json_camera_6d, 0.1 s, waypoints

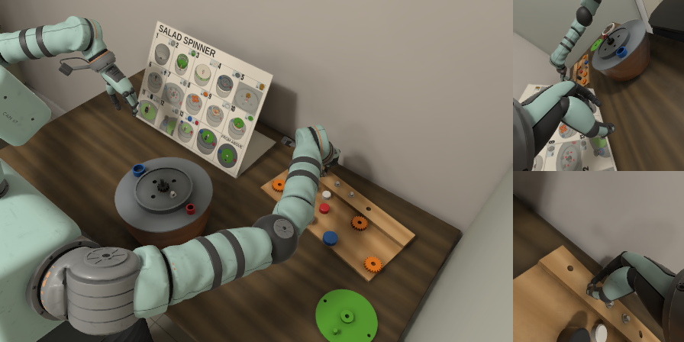R 185 1 1156, -3 67 74, 75 -48 47, 1, tips 13 28 104, 14 47 105, 5 37 60. L -335 -158 1091, -3 68 73, -88 -37 31, 24, tips 13 -14 104, 13 -64 105, 6 -36 62. Base. Camera 878, 3 -68 -74
{"right": {"position": [0.185, 0.001, 1.156], "rotation": [-0.666, -0.565, 0.486, 0.745, -0.477, 0.467], "gripper": 0.001, "thumb": [0.013, 0.028, 0.104], "index": [0.014, 0.047, 0.105], "middle": [0.005, 0.037, 0.060]}, "left": {"position": [-0.335, -0.158, 1.091], "rotation": [-0.483, 0.634, -0.605, -0.875, -0.371, 0.310], "gripper": 0.024, "thumb": [0.013, -0.014, 0.104], "index": [0.013, -0.064, 0.105], "middle": [0.006, -0.036, 0.062]}, "base": [0.000, 0.000, 0.000]}

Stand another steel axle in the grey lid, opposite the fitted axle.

{"right": {"position": [0.185, 0.000, 1.155], "rotation": [-0.669, -0.559, 0.489, 0.743, -0.480, 0.467], "gripper": 0.001, "thumb": [0.013, 0.032, 0.104], "index": [0.014, 0.043, 0.105], "middle": [0.005, 0.036, 0.058]}, "left": {"position": [-0.336, -0.158, 1.091], "rotation": [-0.485, 0.633, -0.603, -0.874, -0.375, 0.309], "gripper": 0.024, "thumb": [0.013, -0.013, 0.105], "index": [0.013, -0.065, 0.105], "middle": [0.006, -0.036, 0.063]}, "base": [0.000, 0.000, 0.000]}
